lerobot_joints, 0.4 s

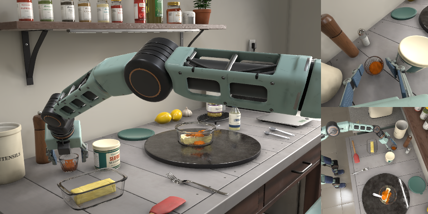R joints -18 79 -28 40 -15 35 66, 867 -11 44, 57 -42 -71, -59 -81 0, 79. Torso joints 428. Camera -41 544 422, 66 -72 -21, -74 -67 -2
{"j1.pos": -18.2, "j2.pos": 79.1, "j3.pos": -28.1, "j4.pos": 40.3, "j5.pos": -14.7, "j6.pos": 34.7, "j7.pos": 65.8, "grip.pos": 57, "t1.pos": 428.3}

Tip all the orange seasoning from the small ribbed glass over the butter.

{"j1.pos": -17.2, "j2.pos": 80.8, "j3.pos": -27.9, "j4.pos": 37.6, "j5.pos": -14.5, "j6.pos": 35.1, "j7.pos": 65.5, "grip.pos": 57, "t1.pos": 428.4}
